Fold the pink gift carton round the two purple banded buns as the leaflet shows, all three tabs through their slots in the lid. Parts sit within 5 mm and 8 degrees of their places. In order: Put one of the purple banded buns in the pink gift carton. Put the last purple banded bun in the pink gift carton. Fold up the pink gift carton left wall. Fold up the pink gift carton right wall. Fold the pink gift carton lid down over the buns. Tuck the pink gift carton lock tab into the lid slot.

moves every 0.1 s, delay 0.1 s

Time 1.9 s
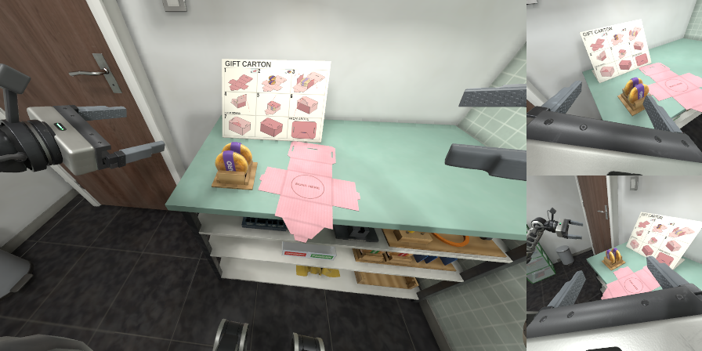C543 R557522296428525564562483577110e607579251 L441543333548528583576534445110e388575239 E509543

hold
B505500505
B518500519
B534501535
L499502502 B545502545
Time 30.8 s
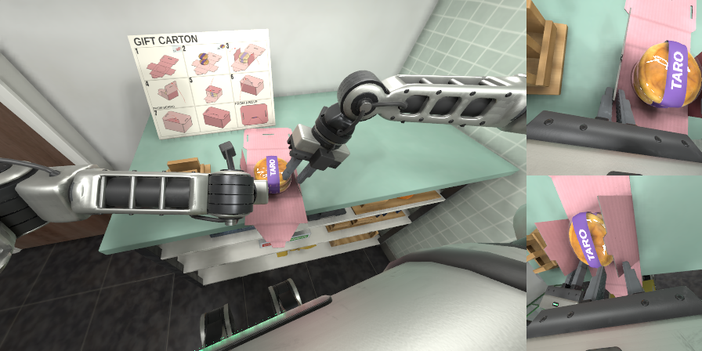C550 R520583318462593499593538503031e610529300 L490596317499582558600500503009e419548281 E481550

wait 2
R509494502502501504500 L500501500499500501503
R519487505505502508500 L501501500499500501491
R524482512507504509500
R523481521508504509500
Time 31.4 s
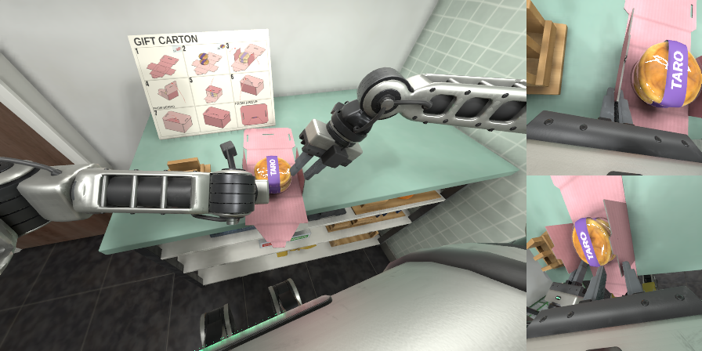C550 R525579319456589504590544503031e616529293 L491596317498582558600500503002e420548282 E481550

R521486532508505508500
R518491540508505508491
R514498546507505507500
R511503548506504506489
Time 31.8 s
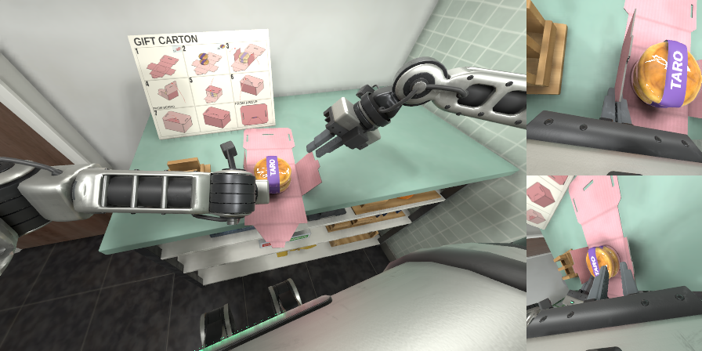C550 R534574334445582519583555503022e622528281 L491596317498582557600500503001e420548282 E481550

R508506548506503506500
R506509545507502506490
R502513541508498505500
R499517537509495505500e491503518 L500501500500500500500
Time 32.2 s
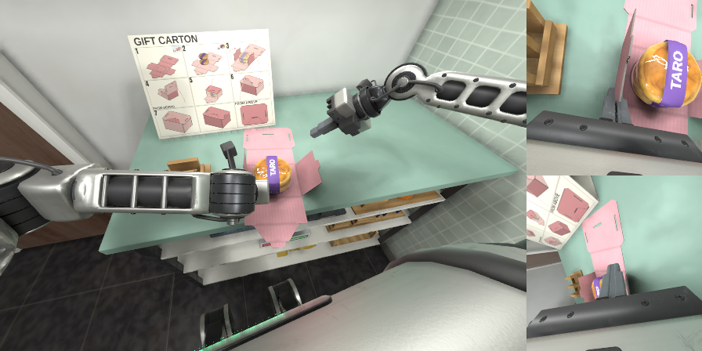C550 R538577355439574528578562506000e620529286 L491596317498582557600500503001e420548282 E481550

R497519535509493505500e488504519 L500500500504500500500
R496519534510492505500e485507522 L500500500508500500500
R495521532509492505500 L500499499510500500500
R495520532509492505500 L500499499512500500500
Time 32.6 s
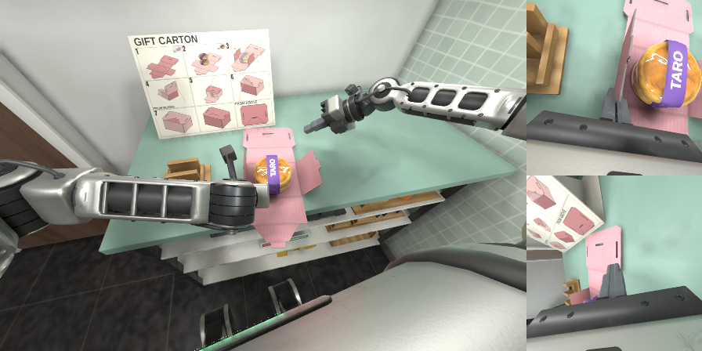C550 R536585370430565530571566523000e615532294 L491596317498577564600500503001e420548281 E481550

R495520532510492505500 L500499499512500500500e505495503
R495518530509493504500 L500499499510500501500e505488506
R497511518506495502500
hold
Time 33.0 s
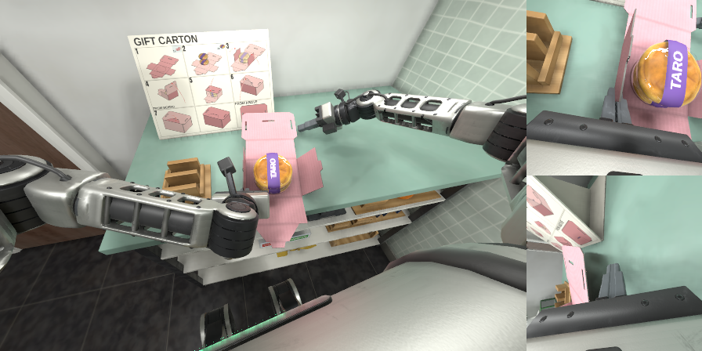C550 R534593384423556529563567539000e605540304 L491595316497566575600500503001e421546282 E481550

R500500500
hold
R497501500
R481502499
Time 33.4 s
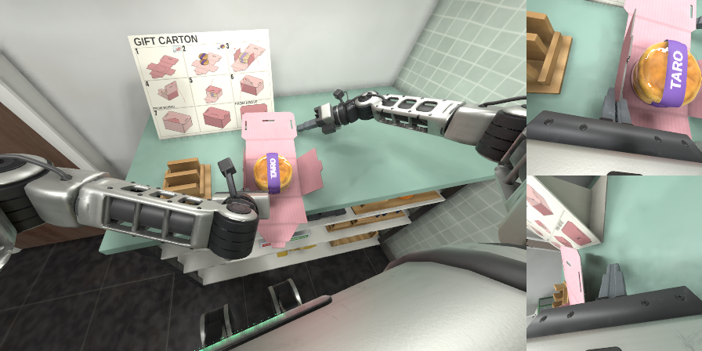C550 R534594384422556530563566541000e604541305 L491595317497566575600500503001e422546283 E481550

R466504498
R472504498 L500501500499500500500
R487500499499500500500 L500501501496500500500
R496489497497500500500 L500502501493500500500
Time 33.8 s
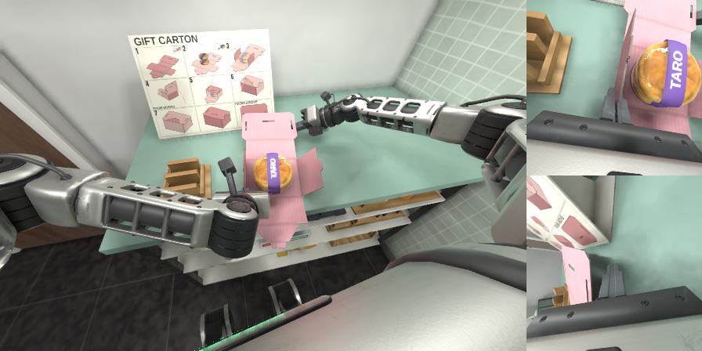C550 R524595384422556529563566541000e601542308 L491595317497567574600500503001e422546283 E481550

R499479493494500500500 L500502501491500499500
R501472488491500500500 L500503501489500499500
R501467483490500500500 L500503501489500500500
R501466476488500499500 L500502501492500500500
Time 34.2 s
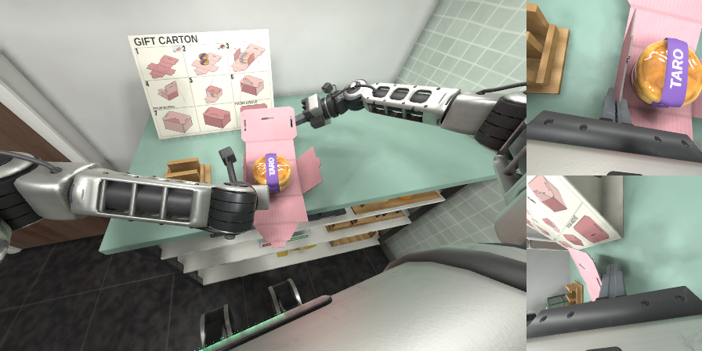C550 R523585379422559524563570533000e602537307 L491596317498578563600500503001e420545282 E481550

R501467469486500499500 L500502500494500500500
R501469463486500499500
R501473459487500498500
R502480456487500497500 L500501500
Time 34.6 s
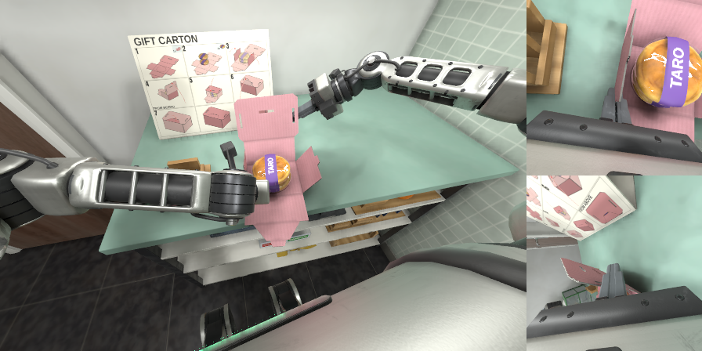C550 R524571365424563512565574519000e608530302 L491596317498582558600500503001e420544282 E481550

R503487454488500496500
R505495458488500495500
R508503465489500495520
R511509473493500496500
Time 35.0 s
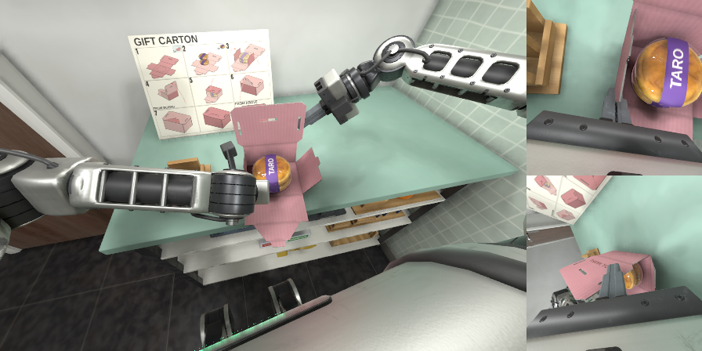C550 R526566346428570501570572505000e615527295 L491596317498582558600500503001e420544283 E481550

R514513479497499497540
R516518481499499498535
R515519482500500498540
R511518482500500497535
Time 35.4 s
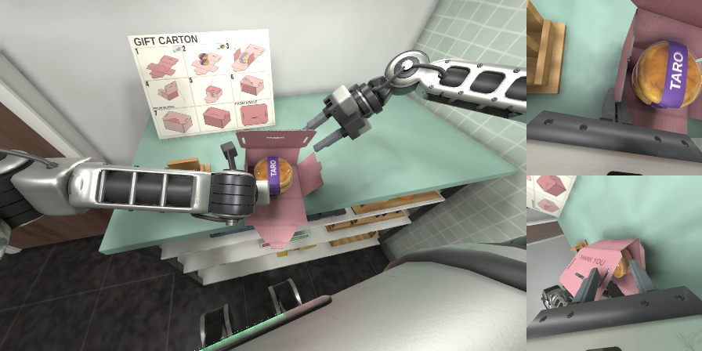C550 R532573337431572498572569502069e619528287 L491596317499582558600500503001e420544283 E481550

R506516483500499498517
R500515485
R495512489500500499488
R488505493
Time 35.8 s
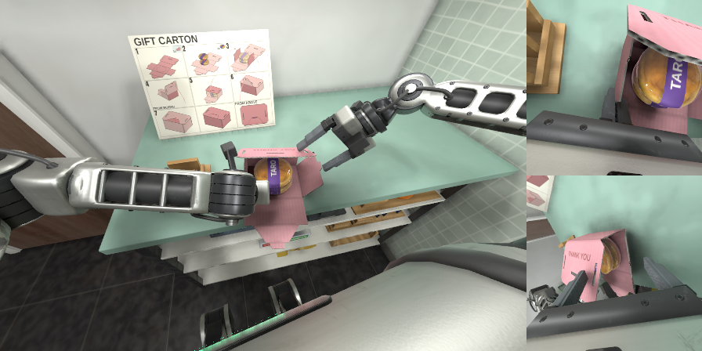C550 R533579330433574498574567502100e622529282 L491596317499582557600500503001e420544283 E481550

R482499496500500500476
R480497497
R482497498
R489497499
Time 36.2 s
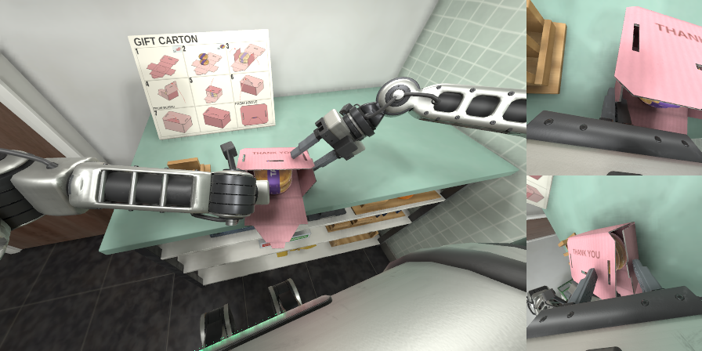C550 R526579328433574498574567502064e620529285 L491596317498582557600500503001e420544283 E481550

R496499500
hold
R500500500500500500490
R500500500500500500490
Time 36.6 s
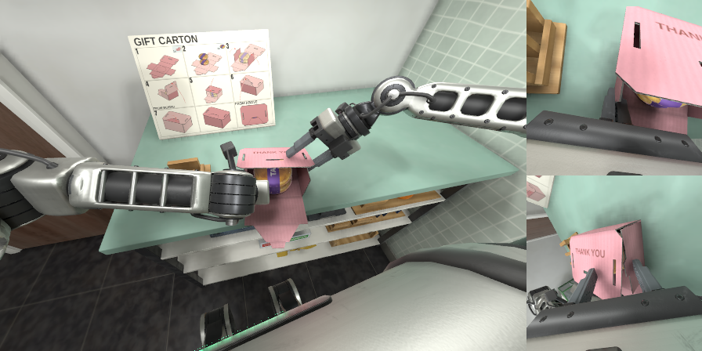C550 R524579328433574498574567502063e619529287 L491596317498582557600500503001e420544283 E481550

R500501501500500500490
hold
R500501500500500500497
R500500500
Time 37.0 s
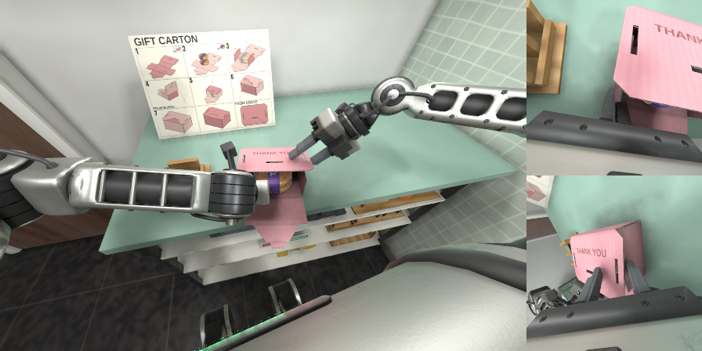C550 R524579328433574498574567502041e619529287 L491596317498582557600500503001e420544283 E481550

hold
hold
hold
R501504499
R502507498
